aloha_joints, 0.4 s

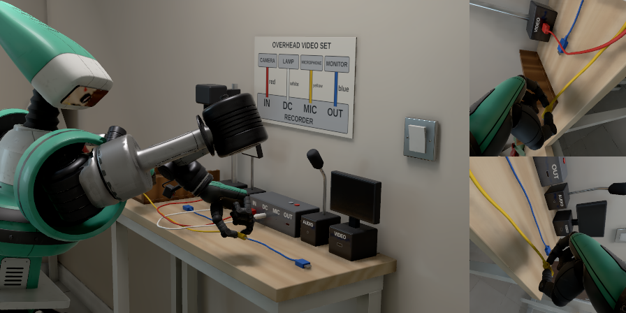R joints 128 31 -116 127 62 -100 79, 458 -146 920, 2 -60 -80, 100 2 1, 1, tips 17 34 106, 18 57 108, 7 44 64, -10 42 58, -22 41 53. L joints 108 89 -99 136 38 -86 38, 449 398 920, -1 59 -80, -100 -2 0, 1, tips 17 -35 106, 20 -58 107, 6 -44 65, -10 -42 58, -22 -41 53. Torso joints 184. Base. Camera -298 -1301 1351, 53 83 -18, 84 -54 0
[1.881, 1.557, -1.720, 2.381, 0.667, -1.504, 0.666, 0.01, 0.017, -0.035, 0.106, 0.020, -0.058, 0.107, 0.006, -0.044, 0.065, -0.010, -0.042, 0.058, -0.022, -0.041, 0.053, 2.232, 0.537, -2.026, 2.208, 1.079, -1.747, 1.378, 0.02, 0.017, 0.034, 0.106, 0.018, 0.057, 0.108, 0.007, 0.044, 0.064, -0.010, 0.042, 0.058, -0.022, 0.041, 0.053, 0.184, 0.000, 0.000, 0.000]

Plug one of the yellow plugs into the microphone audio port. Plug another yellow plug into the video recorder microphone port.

[2.007, 1.497, -1.595, 2.352, 0.984, -1.715, 0.468, 0.00, 0.018, -0.047, 0.099, 0.021, -0.046, 0.101, 0.006, -0.045, 0.063, -0.010, -0.042, 0.057, -0.022, -0.042, 0.051, 2.376, 0.584, -1.916, 2.202, 1.388, -1.744, 1.178, 0.00, 0.018, 0.044, 0.102, 0.020, 0.049, 0.103, 0.006, 0.045, 0.062, -0.010, 0.042, 0.056, -0.022, 0.041, 0.052, 0.184, 0.000, 0.000, 0.000]
